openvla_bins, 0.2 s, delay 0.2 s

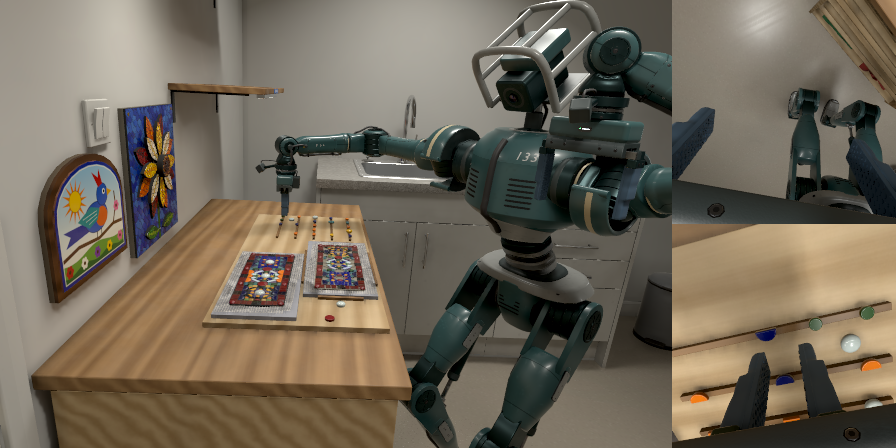R -165 -44 1433, -5 96 28, -2 -28 96, 26. L 365 -35 666, -5 95 29, -55 -27 79, 110. Base. Camera 449, 5 -95 -29

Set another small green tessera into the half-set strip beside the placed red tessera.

126 128 132 128 128 128 59 128 128 128 128 128 128 255 128 128 128
